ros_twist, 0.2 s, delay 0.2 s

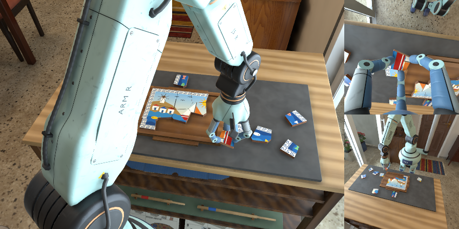R 348 -185 74, 0 0 -100, 30 95 0, 37, tips 0 -25 145, 25 14 146, -23 11 145. Base. Camera -158 -209 718, 63 22 -75, 28 -96 -5

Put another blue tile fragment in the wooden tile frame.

twist: {linear: {x: 0.095, y: 0.143, z: 0.000}, angular: {x: 0.01, y: 0.00, z: -2.01}}
gripper: {position: 0.022}
thumb: {thumb_x: 0.000, thumb_y: 0.000, thumb_z: 0.000}
index: {index_x: 0.000, index_y: 0.000, index_z: 0.000}
middle: {middle_x: 0.000, middle_y: 0.000, middle_z: 0.000}
cmd_vel: {linear: {x: 0.000, y: 0.000}, angular: {z: 0.00}}
